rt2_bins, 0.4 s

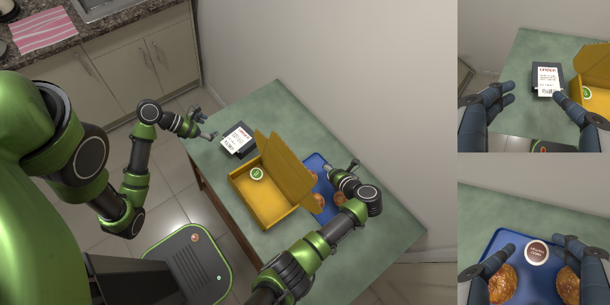R 772 -78 949, 59 26 -77, 41 -91 0, 58, tips 0 -38 146, 12 37 147, -12 37 146. L 430 314 1065, 70 5 -71, 8 -100 0, 59, tips 0 39 145, 12 -37 147, -12 -38 147. Base. Camera 223 -109 1830, 25 35 -90, 83 -56 1

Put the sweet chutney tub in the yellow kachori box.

0 126 124 92 128 128 128 131 128 128 128 128 128 128 128 128 128 128 128 128 128 128 128 135 128 128 128 128 128 128 128 128 128 128 128 128
